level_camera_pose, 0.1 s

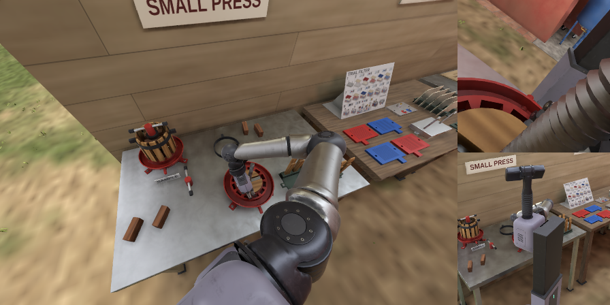R 87 614 279, 23 96 16, 29 9 -95, 41, tips 12 9 105, 20 64 106, 5 60 105, -8 36 46. Base. Head -40 52. Camera 710, 0 79 61, 100 0 0
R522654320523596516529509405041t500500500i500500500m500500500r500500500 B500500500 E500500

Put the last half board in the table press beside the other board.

R522654320523596516529509405044t500497500i500502500m500503500
